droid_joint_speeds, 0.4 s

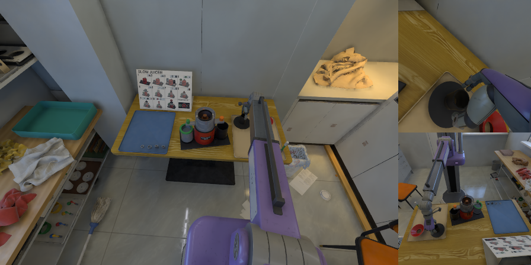R joints 7 78 291 5 -53 -11, 871 -74 819, -19 -1 -98, 98 3 -19, 60, tips 15 10 122, 24 85 123, 6 85 123, -9 31 78, -18 32 70. Torso joints 694. Base. Head 5 52. Camera 32 177 1667, 61 5 -79, 9 -100 0

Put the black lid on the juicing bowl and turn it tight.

[0.00, -0.05, 0.007, 0.00, 0.05, 0.00, 0.36, 0.000, 0.000, 0.000, 0.000, 0.000, 0.000, 0.000, 0.000, 0.000, 0.000, 0.000, 0.000, 0.000, 0.000, 0.000, 0.000, 0.000, 0.000, 0.000, 0.00, 0.00]
